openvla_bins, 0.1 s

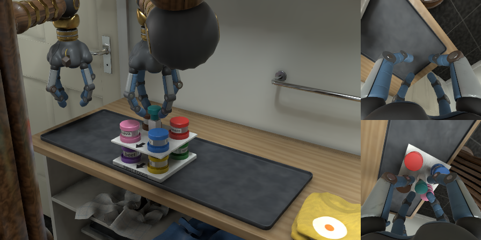R -68 -33 1103, -1 92 39, -81 22 -54, 52, tips 0 -35 179, 36 0 179, 0 36 178, -35 0 179. L -324 -67 1286, -1 92 40, -58 32 -75, 62, tips 0 41 179, 41 0 178, 0 -40 179, -40 0 178. Base. Camera 571, 1 -92 -39

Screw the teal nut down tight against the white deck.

127 129 128 129 94 113 67 128 129 128 127 128 128 128 128 128 129 128 128 128 128 128 128 128 128 81 128 128 128 128 128 128 128 128 128 128 128 128 128 128 128
